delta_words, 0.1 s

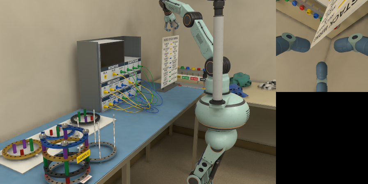R 289 95 2221, 32 82 48, -86 3 52, 38, tips 0 -27 133, 23 13 132, -24 13 132. Base. Camera 606, 0 28 96, 100 0 0

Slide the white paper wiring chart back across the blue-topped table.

R left 6 down 18 away 16 tipaway 1 open 1t500500500i501500500m500500500 B500500500
